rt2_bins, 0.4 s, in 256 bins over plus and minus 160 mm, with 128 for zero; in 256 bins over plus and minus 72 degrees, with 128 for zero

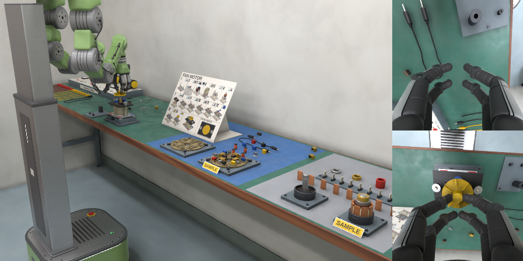R 372 74 174, -1 0 -100, -9 100 0, 16, tips 19 -15 146, 18 16 146, -18 8 144, -18 -8 144. L 410 414 110, 0 -1 -100, -97 26 -1, 20, tips 18 18 147, 18 -18 147, -18 -18 147, -18 18 146. Base. Camera -681 -1910 641, 59 75 -30, 78 -62 -2

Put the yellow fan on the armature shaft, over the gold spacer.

0 128 128 128 128 128 128 252 128 128 128 128 128 128 128 128 128 128 128 128 126 133 127 128 128 130 216 128 128 128 128 128 128 128 128 128 128 128 128 128 128 128
